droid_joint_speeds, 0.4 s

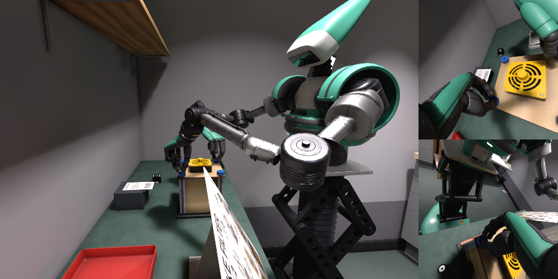R joints 57 39 -54 99 102 -99 -76, 380 -100 186, -1 -1 -100, -67 74 0, 8, tips 15 36 124, 24 59 126, 6 58 125, -10 40 66, -21 39 60. L joints 60 34 -57 98 62 -68 6, 519 39 188, -1 -1 -100, -69 73 0, 8, tips 15 -36 125, 24 -59 125, 6 -59 126, -10 -40 66, -22 -39 60. Torso joints 366. Base. Camera 473 798 450, -7 -98 -21, -100 7 0

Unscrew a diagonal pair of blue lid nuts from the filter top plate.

[-0.03, -0.01, -0.02, -0.04, -0.03, 0.02, -0.05, 0.92, 0.000, 0.000, 0.000, 0.000, 0.000, 0.000, 0.000, 0.000, 0.000, 0.000, 0.000, 0.000, 0.000, 0.000, 0.000, -0.03, -0.02, -0.02, -0.04, -0.02, 0.04, -0.03, 0.92, 0.000, 0.000, 0.000, 0.000, 0.000, 0.000, 0.000, 0.000, 0.000, 0.000, 0.000, 0.000, 0.000, 0.000, 0.000, -0.001, 0.000, 0.000, 0.000]
